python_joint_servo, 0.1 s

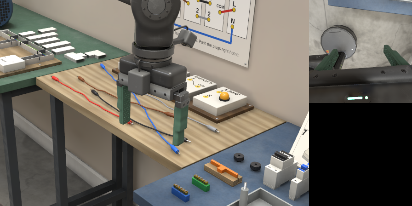R joints 47 23 88 0 69 -47, 316 -369 1068, 0 0 -100, 0 -100 0, 110. Torso joints 474. Base. Camera -303 -857 1473, 72 56 -41, 62 -78 3
arm.servo_j([0.817, 0.410, 1.529, 0.001, 1.203, -0.817])
arm.gripper.move(0.110)
torso.move(0.474)
base.move(0.000, 0.000, 0.000)

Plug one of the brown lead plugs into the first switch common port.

base.move(0.058, 0.019, -0.002)
